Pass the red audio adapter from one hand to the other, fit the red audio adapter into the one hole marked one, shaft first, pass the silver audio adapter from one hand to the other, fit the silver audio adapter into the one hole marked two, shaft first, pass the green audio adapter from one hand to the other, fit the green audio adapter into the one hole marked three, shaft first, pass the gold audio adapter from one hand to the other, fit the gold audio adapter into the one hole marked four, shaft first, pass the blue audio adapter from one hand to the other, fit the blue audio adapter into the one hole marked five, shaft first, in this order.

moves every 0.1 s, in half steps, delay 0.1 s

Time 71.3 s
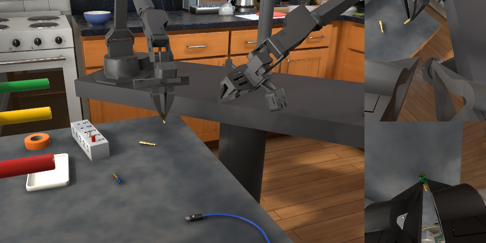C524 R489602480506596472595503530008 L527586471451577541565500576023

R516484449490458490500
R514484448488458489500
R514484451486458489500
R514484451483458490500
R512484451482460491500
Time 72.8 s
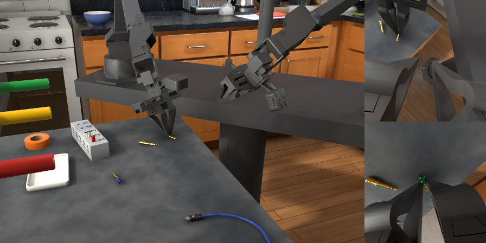C524 R493609468531591473563502578008 L527586471451577541565500576023

R500486493497502498512
R502478491495502496500
R501472488
R501470486492502497500
R500466487 L488480499
R494446488 L469496494499502504500
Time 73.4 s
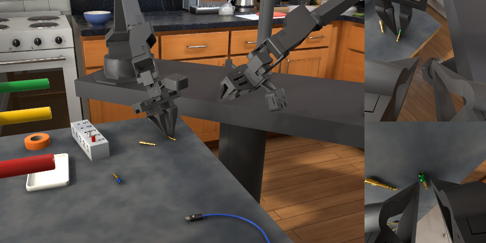C524 R493609468531591473563501578020 L527586471451577541565500576023

R488422493 L443514490500504503500
R481398498492506494500 L412530487502506501500
R474384505493512490503 L391534486
R467380510492520484500 L378534486500504503500
R459376514491526476503 L375530487499506504500
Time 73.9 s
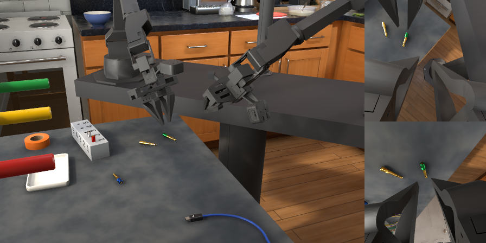C524 R491598469532590472565500576023 L514594468453577543566498575023

R454376518489532472500 L388524489497506508500
R451378518487534470500 L407514491
R455388516486530472500 L434500495
R464402515486526475500
R476428509
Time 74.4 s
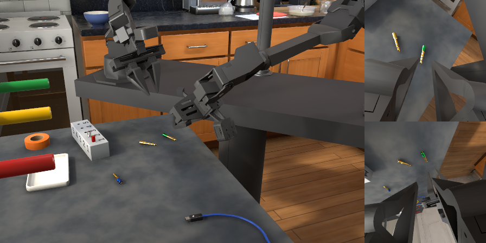C524 R482579473540583461578491562026 L497602465454577544568499574023

R486452505492510491500
R494468501494504495500 L486472505498500506500
R498474499
hold
L488476506
L485496506498498506500
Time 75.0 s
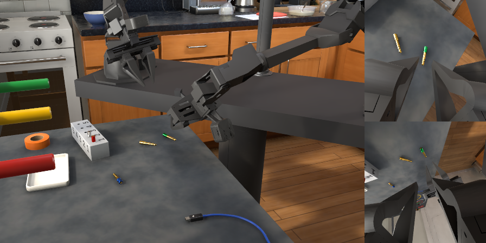C524 R480575475542580457581488558026 L497602465454578543568499574023

L483518510498498503500
L479528514498496503500
L475524516
L471508516498498509500
L473498512
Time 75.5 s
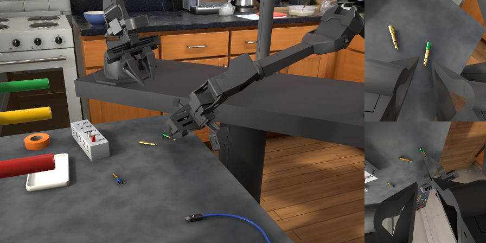C524 R480575475542580457581488558026 L495610466454578542566499575023

L478490509
L482488507498500509477
hold
hold
hold
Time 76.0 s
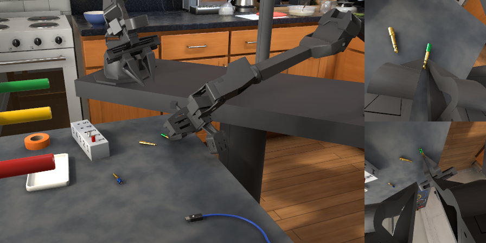C524 R480575475542580457581488558026 L493611466451577541565501576005

L492490507
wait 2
R495464496496510489500 L492452497498500506500
R492454497496518479500 L491414488499498512500
R491452498500526470500 L488386486502496517500
R490456500501528466500 L481360488509492524500
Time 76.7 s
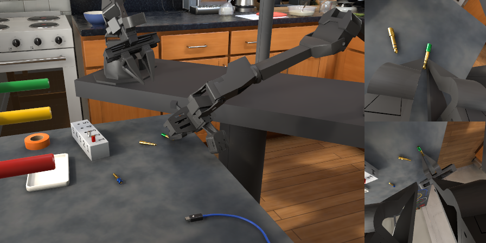C524 R480574475544578456582485555026 L493611466452577541565501576005

R492462501503530462500 L476354492517486530500
R493466502503530462500 L473362500524480535500
R493466502503530462500 L472366511527476538500
R493466502503530462500 L470366520528474539500
R492466501503530462500 L470362520528472539500
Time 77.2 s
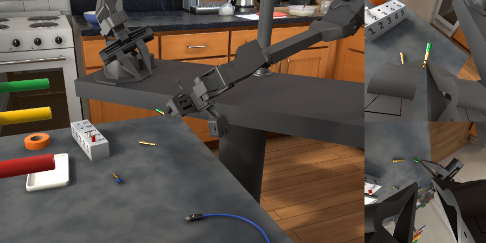C524 R479570475553569450585460535026 L490593467436562545557499582005

R492466501502532464500 L470360523528472539500
R492466501502532464500 L472364524527472538500
R492466501502532464500 L476372525523474532500
R492466501503530462500 L483394520516482525500
R492466501503530462500
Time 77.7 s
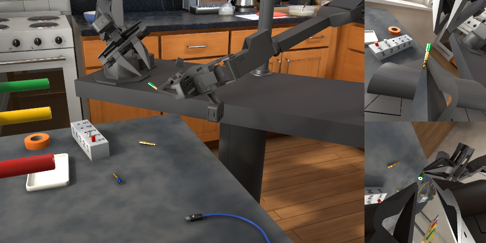C524 R478568476557558442578439515026 L486578470418541540541493591005

R492466501502530464500
R492466501502530464500
R495466504501528466500
R498470503501524468500
R499472502498518479500 L496444505497500510500
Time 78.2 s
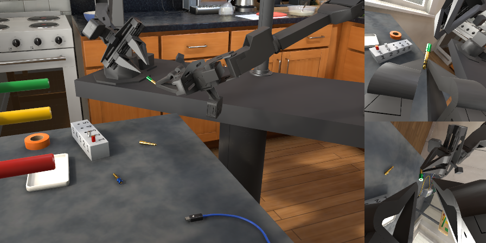C524 R477565477558547434562422498026 L485575471416538539539491592005

hold
R502478501496504495500
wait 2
R509486492
R514490481495500496500
R520500473495500494500
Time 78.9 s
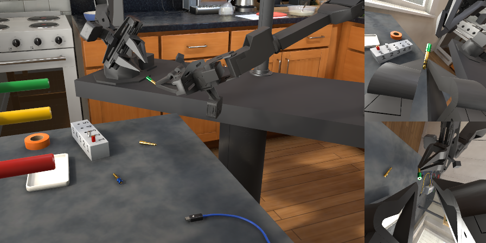C524 R477565477557545431556418493026 L485575471416538539538491592005

R521506468494498495500
R520504470494498495500
R518498473
R515490476
R513486480
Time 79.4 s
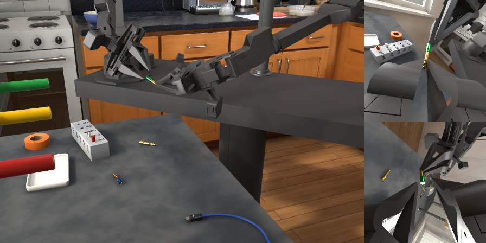C524 R479569473558543431555417493026 L485575471416538539538491592005

hold
hold
hold
R506480489494500501474
hold
